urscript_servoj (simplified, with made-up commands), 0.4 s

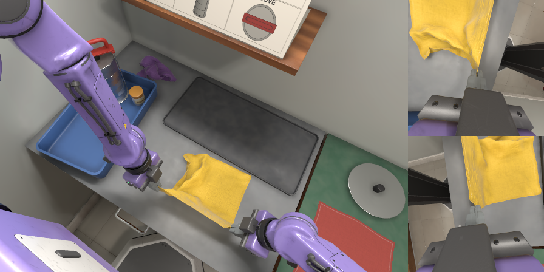R joints 97 60 49 126 -75 -48 -27, 337 -142 105, -11 42 -90, 99 10 -7, 1. L joints 130 4 16 133 -47 1 -31, 312 117 106, -4 -26 -96, -99 -10 7, 2. Torso joints 833. Base. Camera 219 -79 798, 40 22 -89, 55 -84 4
right: servoj([1.6882, 1.0548, 0.8583, 2.1998, -1.3060, -0.8295, -0.4710])
right: rq_move(253)
left: servoj([2.2633, 0.0709, 0.2743, 2.3156, -0.8156, 0.0258, -0.5337])
left: rq_move(250)
set_torso([0.833])
set_base([0.000, 0.000, 0.0000])

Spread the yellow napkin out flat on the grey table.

right: servoj([1.6301, 1.0591, 0.7968, 2.2295, -1.4586, -0.7516, -0.4238])
right: rq_move(255)
left: servoj([2.1873, -0.1031, 0.2402, 2.3354, -0.7966, 0.2279, -0.5605])
left: rq_move(255)
set_base([0.000, 0.000, 0.0001])
